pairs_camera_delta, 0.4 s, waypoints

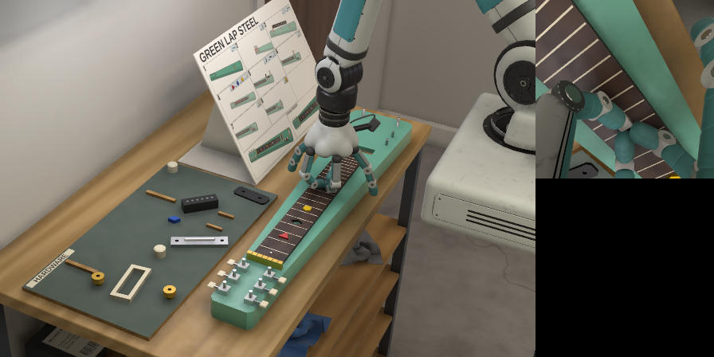R 119 13 1711, -5 84 54, -43 47 -77, 10, tips 0 -13 133, 89 -29 145, 7 10 133, -8 11 133, -89 -29 145. Base. Camera 976, 4 -84 -54

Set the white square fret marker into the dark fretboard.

position x=+0 y=+1 z=+0 grip=+3 thumb thumb_x=+0 thumb_y=-1 thumb_z=+0 index index_x=+0 index_y=+0 index_z=+0 middle middle_x=+0 middle_y=+1 middle_z=+0 ring ring_x=-1 ring_y=+1 ring_z=+0 little little_x=+0 little_y=+0 little_z=+0
